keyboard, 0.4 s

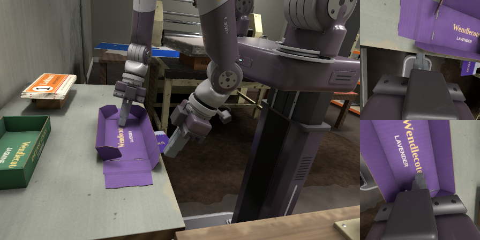R -149 340 700, -16 93 -34, -96 -23 -18, 0. L 13 309 501, -41 91 4, -26 -16 95, 0. Base. Camera 357, 5 41 91, 99 -11 0

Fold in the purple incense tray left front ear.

L> a36 f16 s13
